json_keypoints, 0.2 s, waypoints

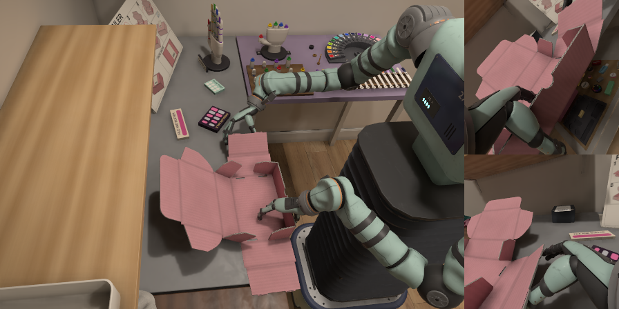R 477 -212 50, -1 77 -63, 99 -7 -10, 81, tips 14 -11 103, 18 89 104, 4 89 105. L 401 48 12, 4 -1 -100, -97 25 -4, 81, tips 13 5 103, 18 -89 104, 3 -93 105. Base. Camera 625 476 837, -11 -62 -77, -99 11 5
{"right": {"points": [477.4, -304.7, 125.7, 426.8, -208.1, 54.8, 526.6, -215.5, 44.8], "thumb": [14.5, -10.7, 103.2], "index": [17.6, 88.7, 104.1], "middle": [3.6, 89.3, 105.3]}, "left": {"points": [396.2, 48.9, 131.6, 352.5, 60.7, 9.7, 449.9, 35.8, 13.8], "thumb": [13.4, 5.4, 103.1], "index": [18.2, -89.3, 104.2], "middle": [2.8, -92.5, 105.0]}, "base": [0.0, 0.0, 0.000]}

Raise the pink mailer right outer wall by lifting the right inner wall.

{"right": {"points": [506.4, -292.2, 121.0, 441.7, -194.4, 64.7, 540.2, -193.0, 43.9], "thumb": [16.8, -9.1, 103.6], "middle": [3.9, 89.7, 105.2]}, "left": {"points": [401.1, 48.3, 122.9, 352.5, 60.8, 2.8, 449.8, 35.2, 2.9], "thumb": [13.2, 5.0, 103.2], "index": [18.1, -89.3, 104.5], "middle": [5.8, -88.5, 107.0]}}
